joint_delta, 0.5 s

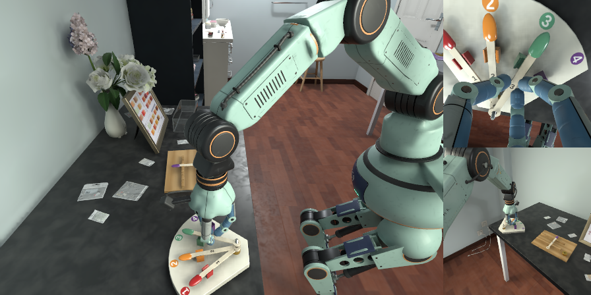R joints -40 43 75 -9 54 137, 442 387 790, 0 0 -100, -5 -100 0, 9, tips 0 -17 148, 9 5 147, -8 5 146. Torso joints 171. Base. Camera 348 760 1256, 17 -83 -53, -98 -21 1

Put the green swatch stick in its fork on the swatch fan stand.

R500509501499489500491t500504499i500497499m500498500 B500500500
